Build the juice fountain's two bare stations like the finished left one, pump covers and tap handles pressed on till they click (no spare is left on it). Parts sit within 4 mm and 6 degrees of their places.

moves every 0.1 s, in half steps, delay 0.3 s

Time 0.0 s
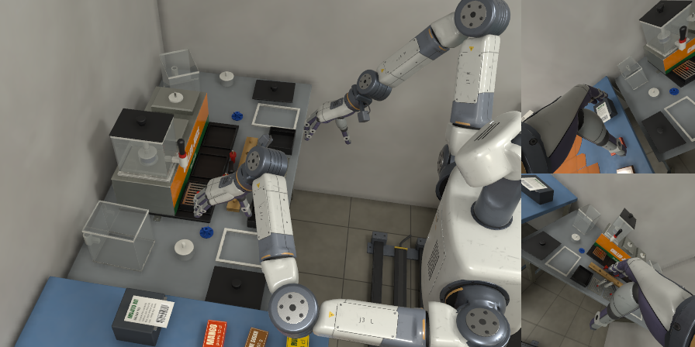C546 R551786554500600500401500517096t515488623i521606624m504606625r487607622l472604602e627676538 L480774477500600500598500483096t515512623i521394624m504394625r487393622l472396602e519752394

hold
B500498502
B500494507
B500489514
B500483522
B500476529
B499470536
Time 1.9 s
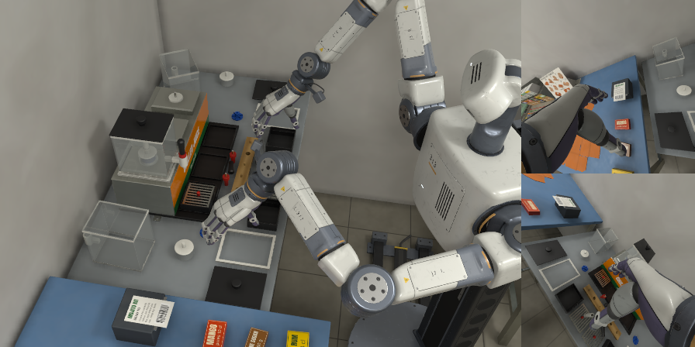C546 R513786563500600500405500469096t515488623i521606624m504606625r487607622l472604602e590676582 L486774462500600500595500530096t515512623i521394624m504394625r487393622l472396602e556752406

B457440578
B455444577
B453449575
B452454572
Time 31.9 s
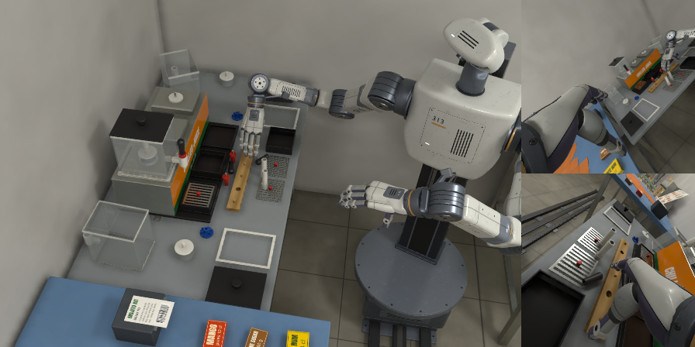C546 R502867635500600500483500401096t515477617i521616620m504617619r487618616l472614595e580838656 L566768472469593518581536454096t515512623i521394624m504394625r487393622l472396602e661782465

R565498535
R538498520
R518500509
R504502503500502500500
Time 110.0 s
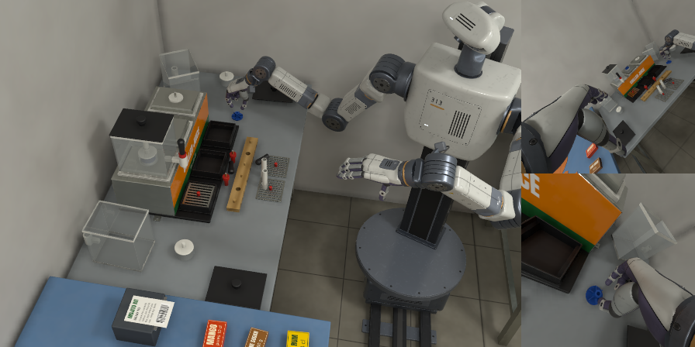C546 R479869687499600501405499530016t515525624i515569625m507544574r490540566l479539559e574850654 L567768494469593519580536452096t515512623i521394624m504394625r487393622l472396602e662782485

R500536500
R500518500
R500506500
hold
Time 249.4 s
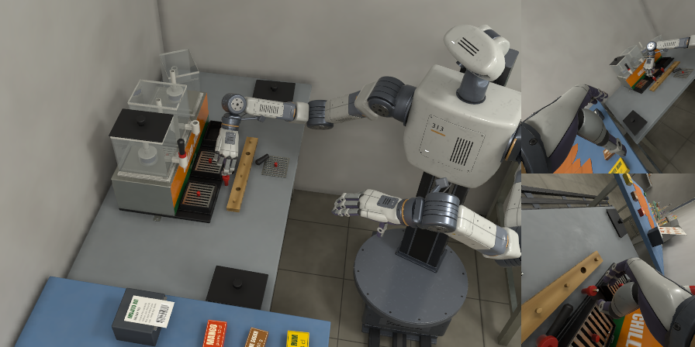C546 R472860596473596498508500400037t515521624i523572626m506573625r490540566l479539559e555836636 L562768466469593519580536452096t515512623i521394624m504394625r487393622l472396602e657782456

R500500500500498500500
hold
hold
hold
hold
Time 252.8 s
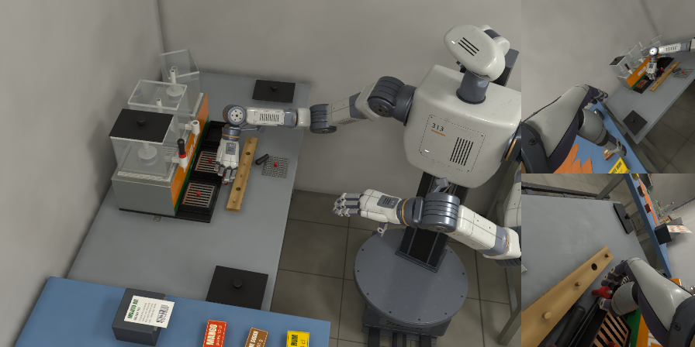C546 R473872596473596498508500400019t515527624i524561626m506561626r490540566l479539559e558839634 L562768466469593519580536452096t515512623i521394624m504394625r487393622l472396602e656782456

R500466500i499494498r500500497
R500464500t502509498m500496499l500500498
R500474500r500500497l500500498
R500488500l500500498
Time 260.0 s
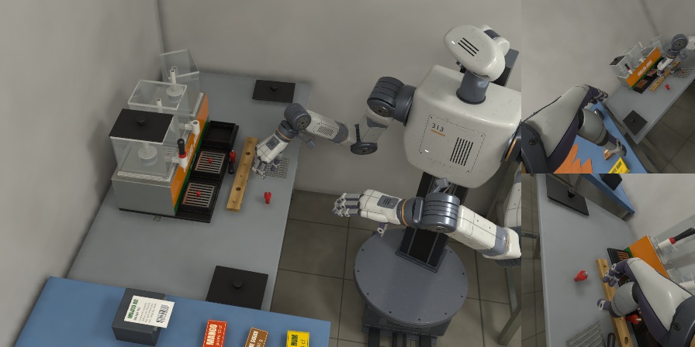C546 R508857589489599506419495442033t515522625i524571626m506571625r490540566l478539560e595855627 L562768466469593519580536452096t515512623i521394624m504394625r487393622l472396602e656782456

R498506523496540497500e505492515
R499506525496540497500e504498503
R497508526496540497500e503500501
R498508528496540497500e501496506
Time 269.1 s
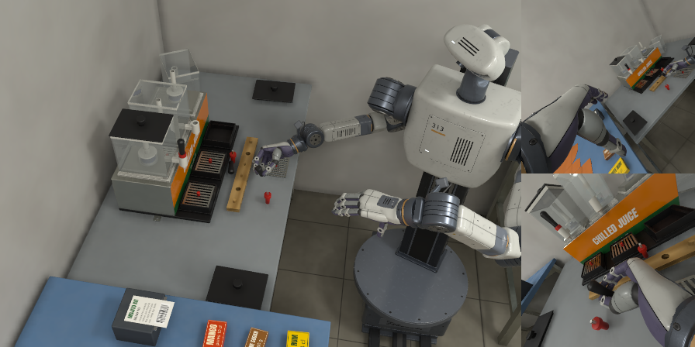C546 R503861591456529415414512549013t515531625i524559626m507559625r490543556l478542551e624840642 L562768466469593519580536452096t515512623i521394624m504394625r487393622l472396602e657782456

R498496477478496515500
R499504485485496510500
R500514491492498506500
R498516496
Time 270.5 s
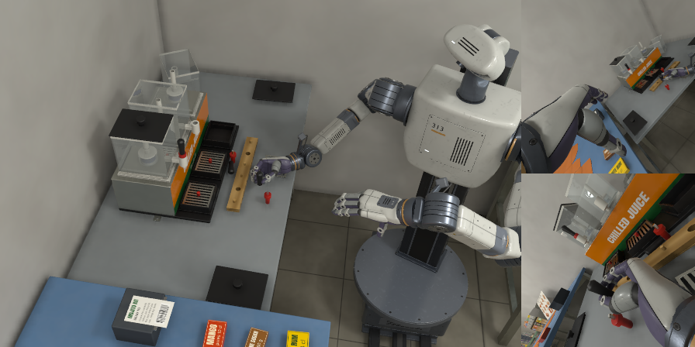C546 R502861582458496410410508542013t515531625i524559626m507559625r490543556l478542551e605831657 L562768466469593519580536452096t515512623i521394624m504394625r487393622l472396602e657782456

R521500479499500503500
R511502490
R503500496
hold
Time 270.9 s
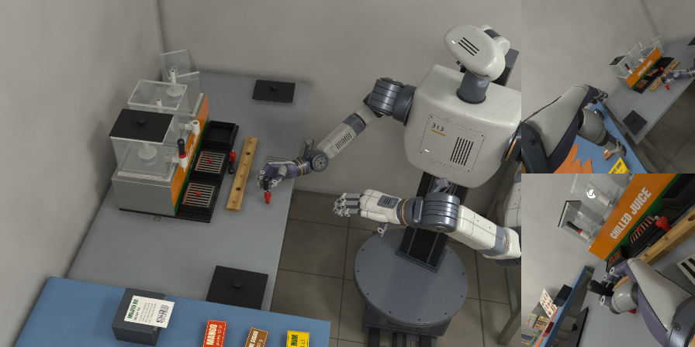C546 R508862576458495410410507542013t515531625i524559626m507559625r490543556l478542551e610833654 L562768466469593519580536452096t515512623i521394624m504394625r487393622l472396602e657782456

R502500499
hold
Rt501514496
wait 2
R500504500
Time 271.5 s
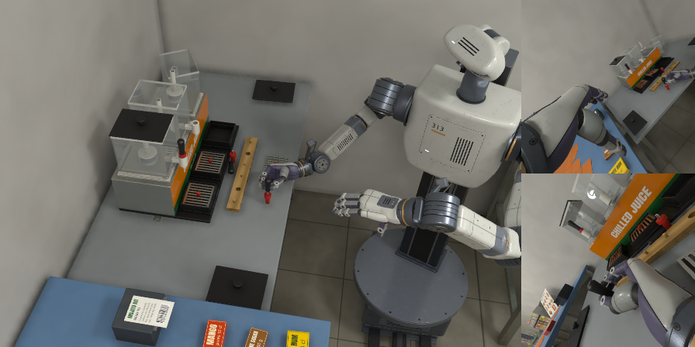C546 R509862576458494410409506542013t515531625i524559626m507559625r490543556l478542551e611834653 L562768466469593519580536452096t515512623i521394624m504394625r487393622l472396602e657782456

R500508500
R500516500
R500522500
R500516500
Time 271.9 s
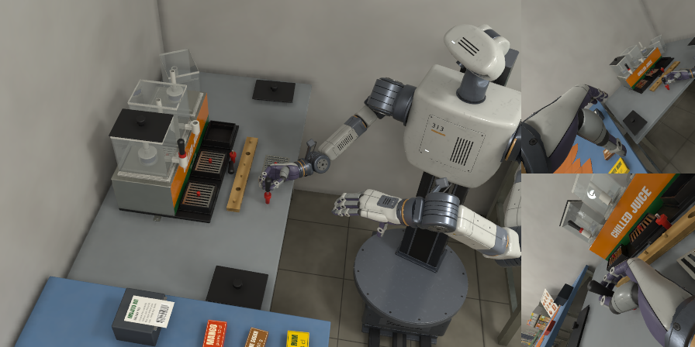C546 R509862576458494410410506542013t515531625i524559626m507559625r490543556l478542551e611834653 L562768466469593519580536452096t515512623i521394624m504394625r487393622l472396602e657782456

R500506500
hold
hold
R500504500
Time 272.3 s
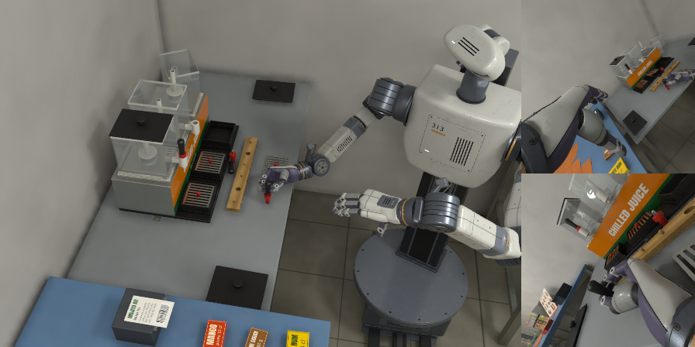C546 R509865576458494410409506542013t515531625i524559626m507559625r490543556l478542551e610835653 L562768466469593519580536452096t515512623i521394624m504394625r487393622l472396602e657782456

R500508500
R500510500
R500508500
hold
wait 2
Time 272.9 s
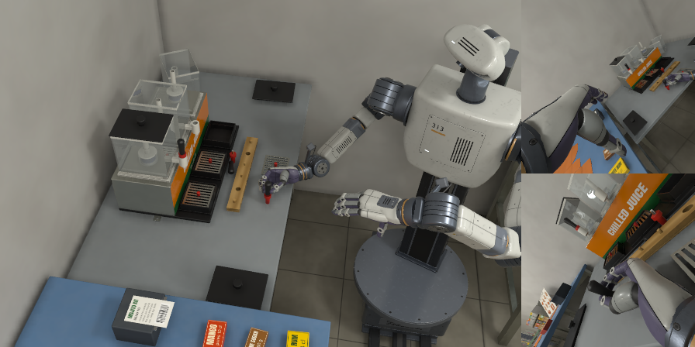C546 R509866576458494410409506542013t515531625i524559626m507559625r490543556l478542551e609835653 L562768466469593519580536452096t515512623i521394624m504394625r487393622l472396602e657782456

Rt501507498i499495498m499497499
R498500501t499500500i500499500m500499500
Rt500498500i500502500m500502500
Rt500496500i500504500m501504500
Rt500492500i500512500m500511500r500499502l500499501
Rt500493499m500509500r500497503l500500503
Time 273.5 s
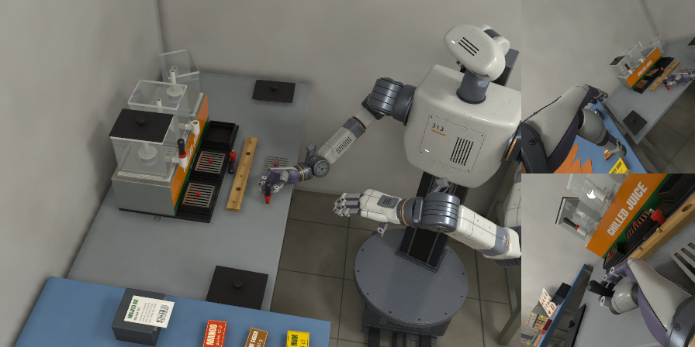C546 R509867576458494410409506542015t515529625i524559626m507560625r490543556l478542551e609835653 L562768466469593519580536452096t515512623i521394624m504394625r487393622l472396602e657782456

Rt500497500i499507500r500498506l500499504
R500496500r500499504l501497504
R500480500r500500503l501498505
R500460500t500501500i500499500r500500502
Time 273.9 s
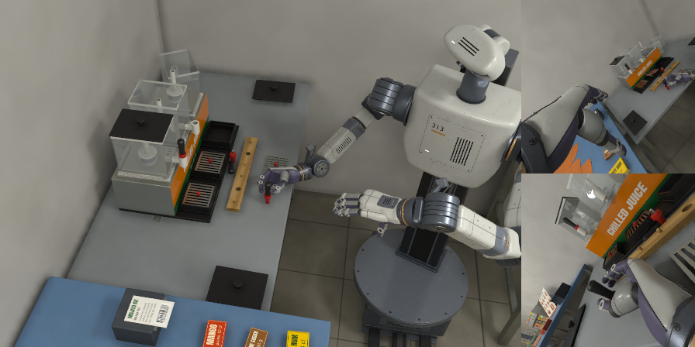C546 R509867576458494410409506542032t515522624i524570626m507569625r490541558l478541553e609835653 L562768466469593519580536452096t515512623i521394624m504394625r487393622l472396602e657782456

R500440500r500500502
R500434500r500500502l500500502
R502442499r500500502
R500456500r500500502
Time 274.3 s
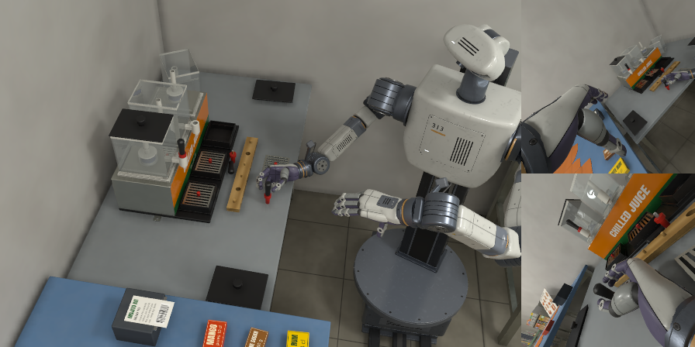C546 R509862576458494410410506542032t515523625i524570626m507570625r490540562l478539558e610834653 L562768466469593519580536452096t515512623i521394624m504394625r487393622l472396602e657782456

R500476500r500500502
R500490500
hold
hold
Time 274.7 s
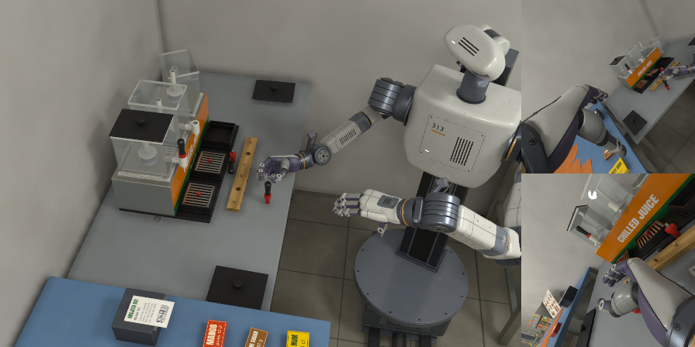C546 R509851576458494410410506542032t515523625i524570626m507570625r490540565l478539560e616834652 L562768466469593519580536452096t515512623i521394624m504394625r487393622l472396602e657782456

hold
Re508508489
Re520518477
Re527524467
Re523522469
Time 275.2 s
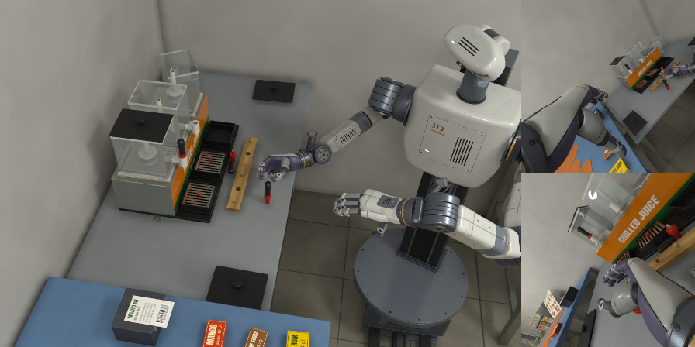C546 R509851576458494410410506542032t515523625i524570626m507570625r490540566l478539560e617834652 L562768466469593519580536452096t515512623i521394624m504394625r487393622l472396602e657782456

Re520518473
Re516514477
Re514512478
hold
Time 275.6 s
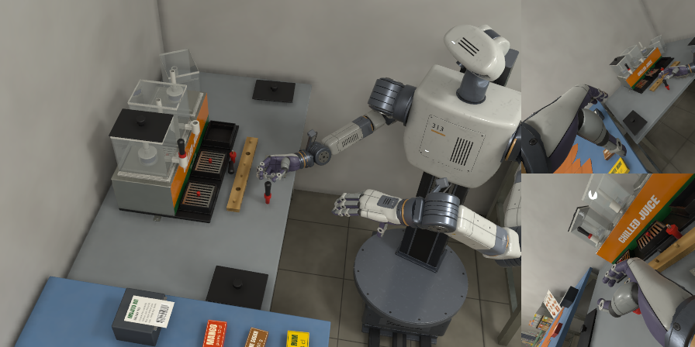C546 R509851576458494410409506542032t515523625i524570626m507570625r490540566l478539560e621837647 L562768466469593519580536452096t515512623i521394624m504394625r487393622l472396602e656782456

Re511510481
R498500501
Re510512480
hold
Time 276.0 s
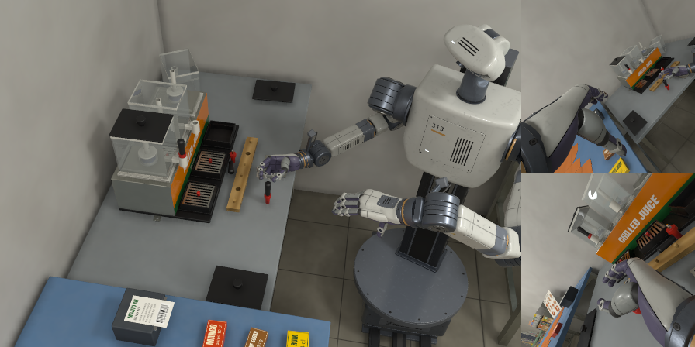C546 R509851576458494410409506542032t515523625i524570626m507570625r490540566l478539560e624840643 L562768466469593519580536452096t515512623i521394624m504394625r487393622l472396602e656782456

Re513512481
hold
Re510510480
hold
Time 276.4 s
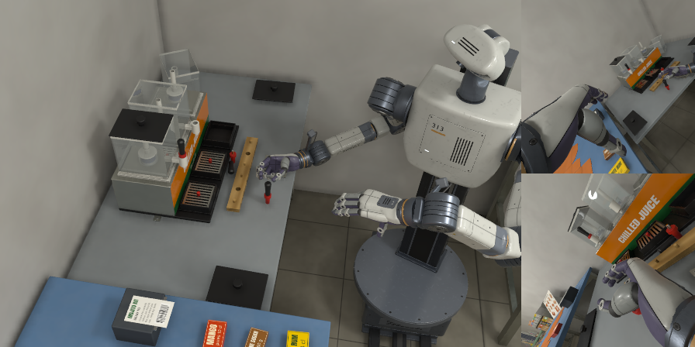C546 R509851576458494410409506542032t515523625i524570626m507570625r490540566l478539560e626842640 L562768466469593519580536452096t515512623i521394624m504394625r487393622l472396602e657782456

Re512512474
hold
Re512514470
Re513514467
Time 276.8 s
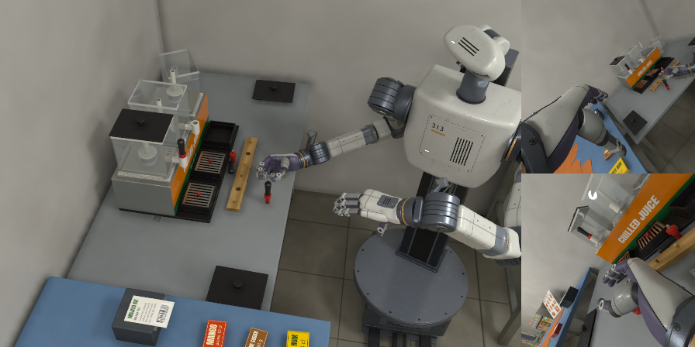C546 R509851576458494410409506542032t515523625i524570626m507570625r490540566l478539560e627843636 L562768466469593519580536452096t515512623i521394624m504394625r487393622l472396602e656782456

Re513516463
R501500502
hold
hold
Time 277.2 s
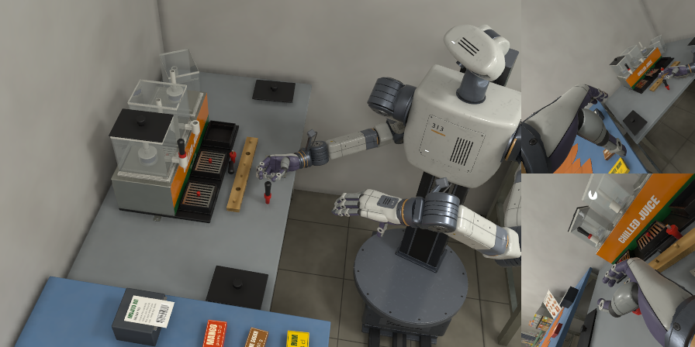C546 R509851576458494409409506542032t515523625i524570626m507570625r490540566l478539560e629846631 L562768466469593519580536452096t515512623i521394624m504394625r487393622l472396602e657782456

hold
hold
R500500500506496504500t500506500i500494500m499495501e493496512
R498500501512490506500m499495501
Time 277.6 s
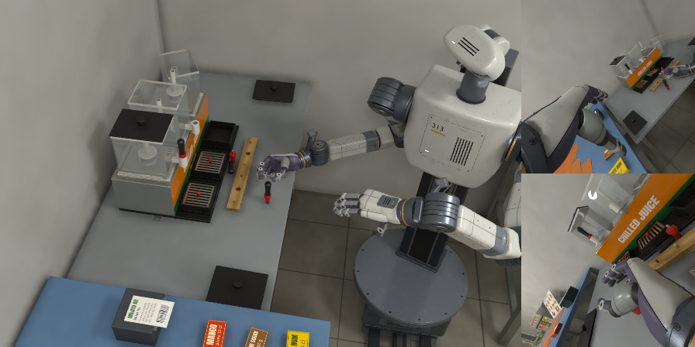C546 R509851576458494409409506542032t515523625i524570626m507570625r490540566l478539560e630847628 L562768466469593519580536452096t515512623i521394624m504394625r487393622l472396602e657782456

R496500502519484511500t500506500i500493500m500495500e470486545
R496498500522480514500t500505500i500493500m500494500
R496498500525478515500t500505500i500493500m500494500e458476560
R497496499527476514500t500505500i500493500m500494500
R497496499529476515500t500505499i500493499m500494499e452466562
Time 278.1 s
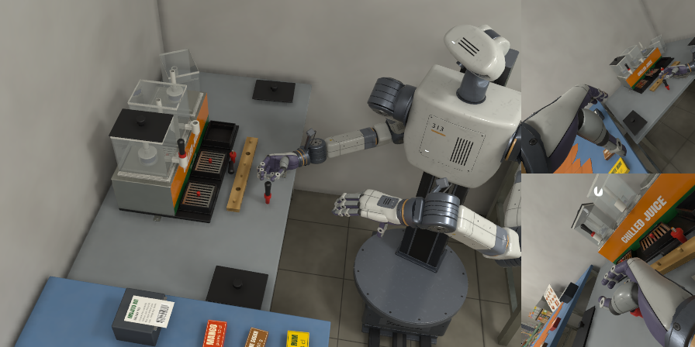C546 R509851576463499407407500537021t515529625i524564626m506565626r490540566l478539560e627846633 L562768466469593519580536452096t515512623i521394624m504394625r487393622l472396602e656782456

R497496499527476516500t500505499i500493499m500494499
R496498500527476516500t500505500m500494500
R496496500527476516500i500497500m500495500
R497496499527476516500t500503500m500496500
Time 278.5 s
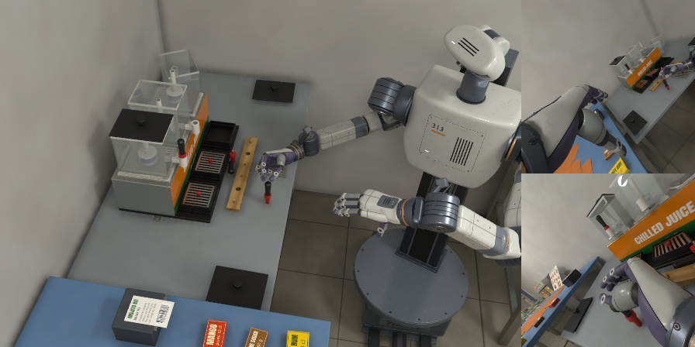C546 R509851576478513403403485520008t515534625i524556626m506558626r490540566l478539560e619840645 L562768466469593519580536452096t515512623i521394624m504394625r487393622l472396602e656782456

R498496496527476514500t500505500
R496498497527476514500t500503499i499498499m500498499
R496496497527476516500t500508497i499496498m500496498r500500498l501500498
R497496499527476516500t501513495i498493498m499493497r500500497
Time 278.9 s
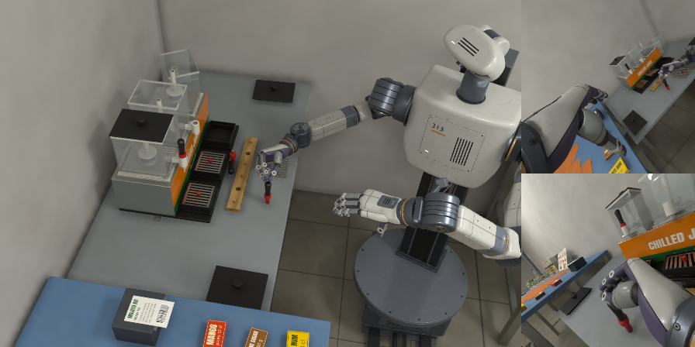C546 R509851576492530405404473500000t515539624i524551625m506552625r490540566l478539560e610835653 L562768466469593519580536452096t515512623i521394624m504394625r487393622l472396602e656782456

R498496496527476516500t500505498i499497499m500497499l501501497
R498498496527476516500t500503499i499498499m500499499r500500497l501500497
R498496496527476516500r500500497
R498496496527476516500l500500498
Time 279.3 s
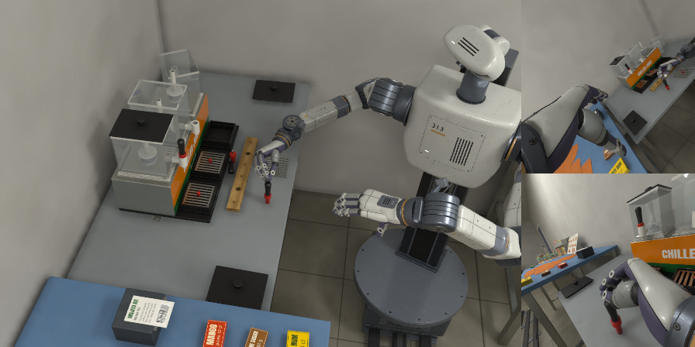C546 R508851575503547412409465478000t515542624i524550625m506550625r490540564l479539558e601828660 L562768466469593519580536452096t515512623i521394624m504394625r487393622l472396602e656782456

R500498496527476514500m500499500r500501498l500501499
R500498496525476515500t501505499r500501499
R498496496527476516500t501504499i501501500e461474507
R498496496527478516500e467486500
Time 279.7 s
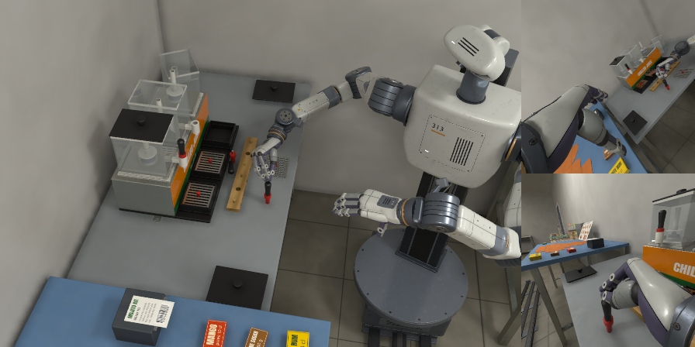C546 R508851575511563423418462457000t514540624i523548625m506550624r490540561l479539555e591820665 L562768466469593519580536452096t515512623i521394624m504394625r487393622l472396602e656782456

R499496494527476516500e468492498
R501498493527476514500e467494496
R501498493527476514500i500502500r500500501e469496495
R500498496527476516500l500500501e470500492
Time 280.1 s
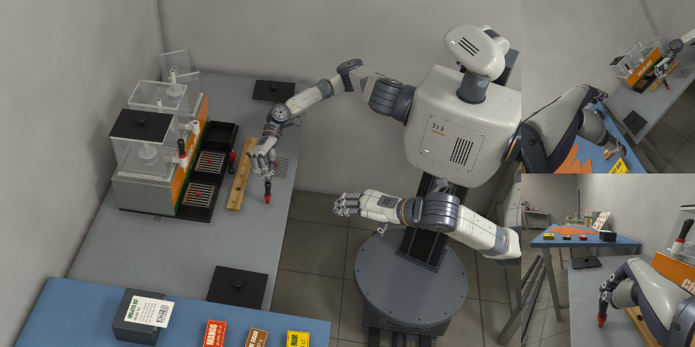C546 R508851575514578439431464438000t515540624i523547625m506550625r490541560l479540555e583814666 L562768466469593519580536452096t515512623i521394624m504394625r487393622l472396602e656782456

R500498496527476516500e469502490
R500498496527476516500t500504498e468504489
R502498495527476514500e470504488
R502498495527476516500l500500499e469504486
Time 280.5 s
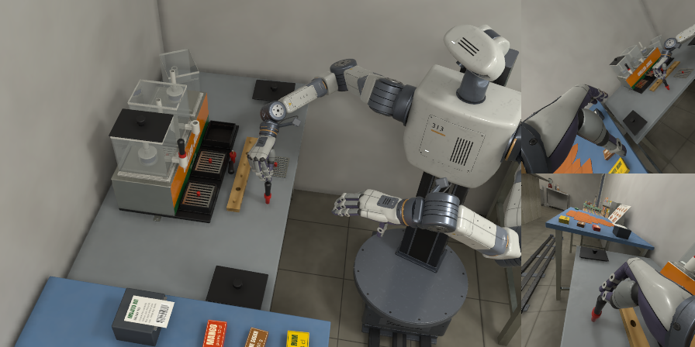C546 R509851575515589457446471421000t515540624i523548625m506550625r490541561l479540555e577814665 L562768466469593519580536452096t515512623i521394624m504394625r487393622l472396602e657782456

R502500495527476516500e468506484
R502500495527476516500i501502500e468506484
R502500495525478515500r499500499e470508483
R502500495521480512500e475512481
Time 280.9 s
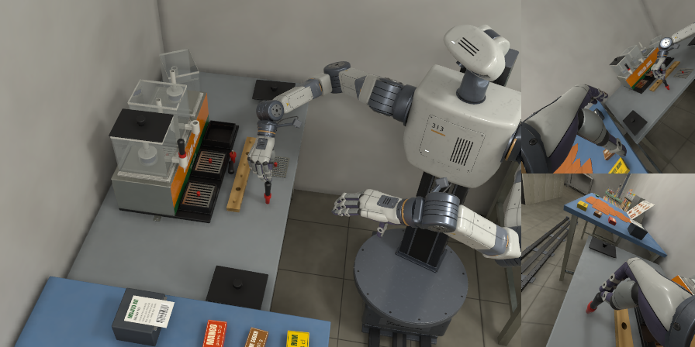C546 R509851574510597476463482409000t514540624i523548625m506549625r490541561l479540555e571814663 L562768466469593519580536452096t515512623i521394624m504394625r487393622l472396602e656782456

R501500497518486509500e483516482
R501500497512492506500
hold
hold
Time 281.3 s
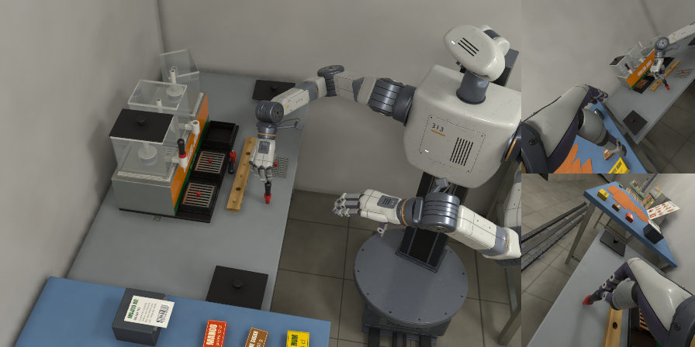C546 R509851574503600494478495403000t514540624i523548625m506549625r490541561l478540555e565816659 L562768466469593519580536452096t515512623i521394624m504394625r487393622l472396602e656782456

R500500500500498500500
hold
hold
hold
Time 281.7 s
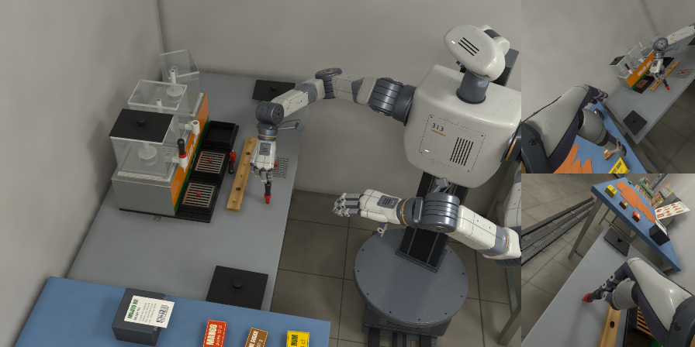C546 R509851574500600499482499402000t514540624i523548625m506549625r490541560l478540555e564817658 L562768466469593519580536452096t515512623i521394624m504394625r487393622l472396602e657782456

R501504502
R502508504
R500510504
R499512503
R499514503
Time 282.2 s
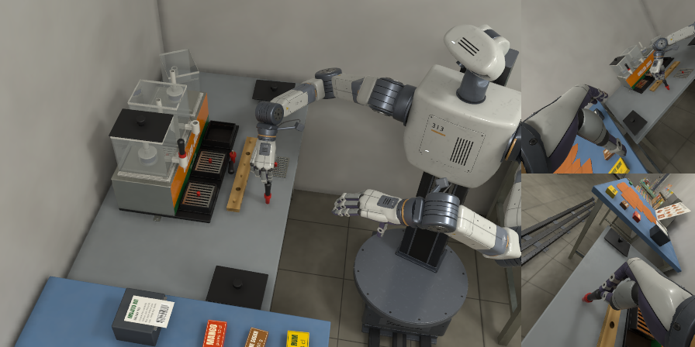C546 R509851574500600499483499401000t514540624i523548625m506549625r490541560l478540555e564817658 L562768466469593519580536452096t515512623i521394624m504394625r487393622l472396602e657782456

R500516500
R500520500502502499500
R501526502t501510497i500500499m500498499
R501534502502500499500t502515495i499497498m499496498r500501499l501500499
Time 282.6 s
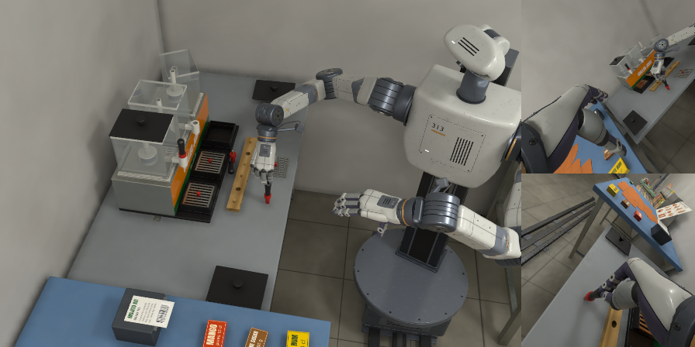C546 R509854575500600499483499401000t514540624i523548625m506549624r490541560l478540555e565818658 L562768466469593519580536452096t515512623i521394624m504394625r487393622l472396602e657782456

R502542504t501512497m500497500r500501498l500501498
R500544504t501508498i500499499m500499500l500500499
R498542505m500499501r500501500
R498532505
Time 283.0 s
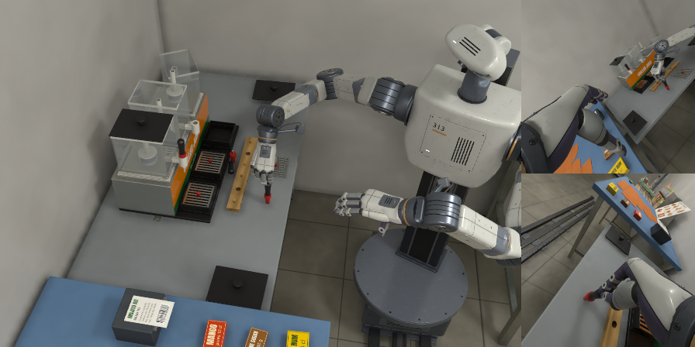C546 R509854574499600499482499402000t514540624i523547624m506548623r490541560l478540554e565818658 L563768466469593519580536452096t515512623i521394624m504394625r487393622l472396602e657782456

R498522505
R497510504t502509498i499500500r500499501l501500501
R497498504
R499490503t502511497i499499499m500498499r500500499l501500500
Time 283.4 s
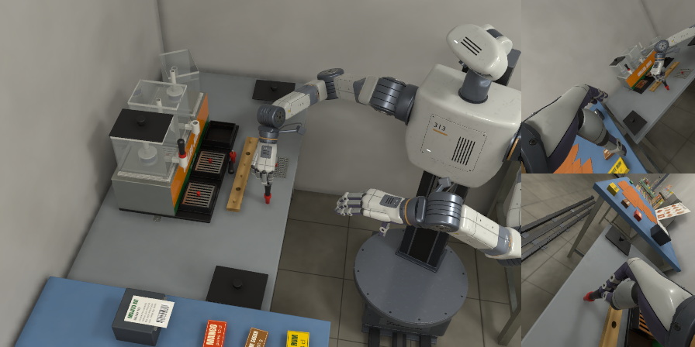C546 R509854574498600500483499402000t513540624i523546624m506548623r490542559l478540553e565818658 L563768466469593519580536452096t515512623i521394624m504394625r487393622l472396602e657782456

R501482502t502512496
R502484499t502512496m500496498r500501498l500501498
Rt502513495i499497498r500501498
hold
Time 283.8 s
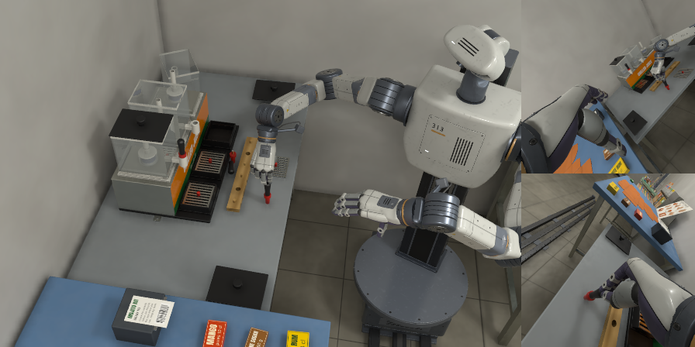C546 R509854575500600500483500402000t514541624i523548625m506549625r490541560l479540554e564818658 L562768466469593519580536452096t515512623i521394624m504394625r487393622l472396602e656782456

Rt502512496
Rt502512496r500500499
hold
Rt502508498i500499500m499498499r500501498l500501498
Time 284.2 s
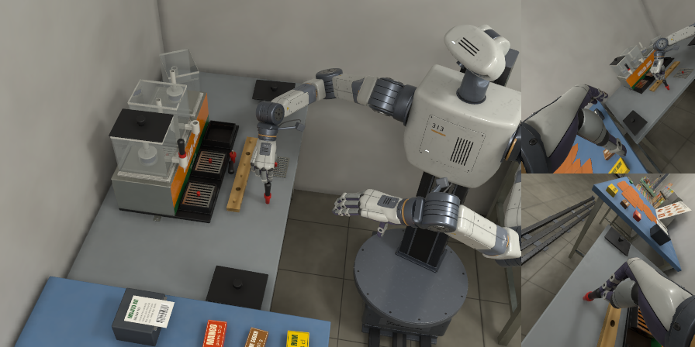C546 R509852575500600500482500402000t514541624i523547625m506549625r490543558l478541552e564818658 L562768466469593519580536452096t515512623i521394624m504394625r487393622l472396602e656782456

Rt501503499i501502500m500501500r499500500l501500500
Ri501502500m500501500r500499502l501499502
Rt500502499i500502500r500498504l501498504
Rt500503499m500499500r500499504l500499504
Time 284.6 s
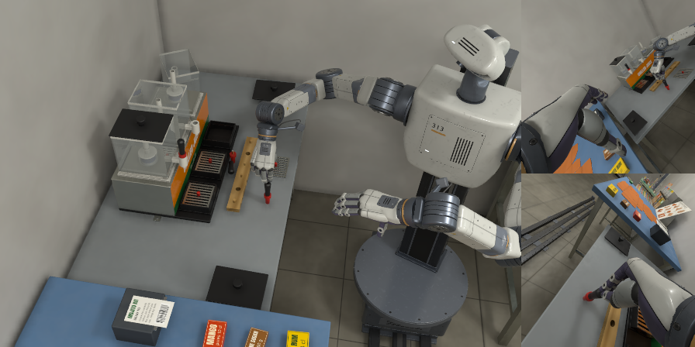C546 R509852575500600500483500402000t514541624i523547625m506549625r490543557l478541552e564818658 L562768466469593519580536452096t515512623i521394624m504394625r487393622l472396602e657782456

Rt500504499i500502500
Rl500500501
hold
hold
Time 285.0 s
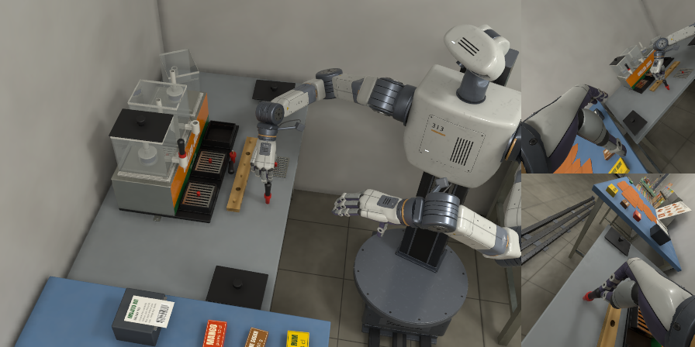C546 R509852575500600500483500402000t514540624i523548625m506550625r490541560l479540555e564818658 L562768466469593519580536452096t515512623i521394624m504394625r487393622l472396602e657782456

Ri501502500
hold
Rt501503498
Rr500499501l501500501
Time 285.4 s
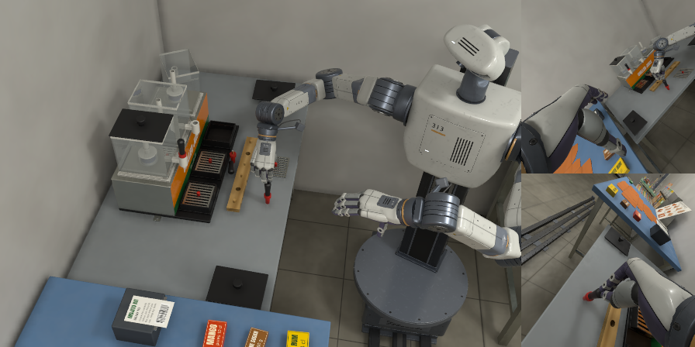C546 R509852575500600500483500402000t514540624i523548625m506550625r490541561l478540556e564818658 L562768466469593519580536452096t515512623i521394624m504394625r487393622l472396602e657782456

hold
Rt500504499m500499499l501500500
Rr500500499
Rl500500499
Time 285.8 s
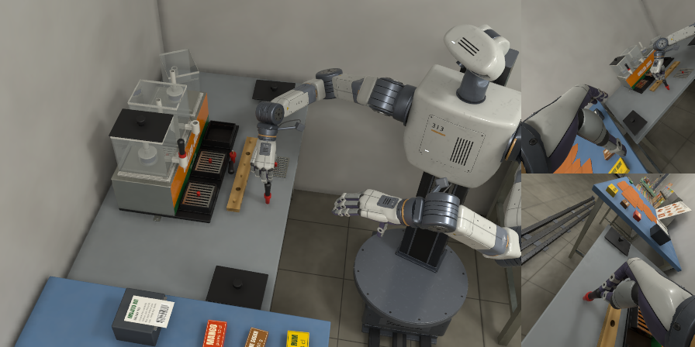C546 R509852575500600500483500402000t514540624i523548625m506550625r490541561l478540556e564818658 L562768466469593519580536452096t515512623i521394624m504394625r487393622l472396602e657782456

Rm500499500
hold
R500494500t500502499i501505501m500501500
R500488500499498503500t500494500i503514503m500509501r500500502l501500502
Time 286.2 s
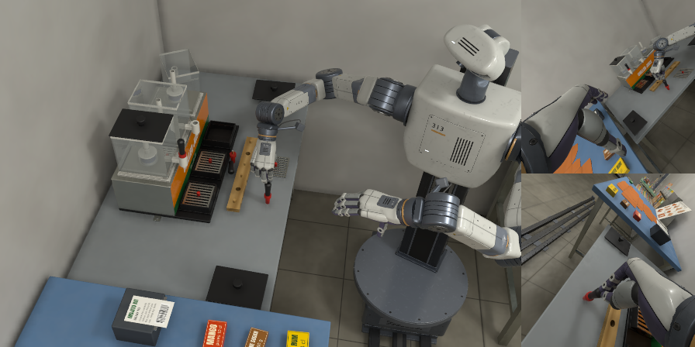C546 R509852575500600500483500402000t514540624i523548625m506550625r490541561l479540556e564818658 L562768466469593519580536452096t515512623i521394624m504394625r487393622l472396602e657782456

R500486500497494508500t500484500i502520502m501518500l501499503
R501492502495488513500t500481500i501518500m500520500l500499504
R504498503493482519500t500486500i500515498m500514500r500500502l500500502
R504502503491478524500i499509498r500500502
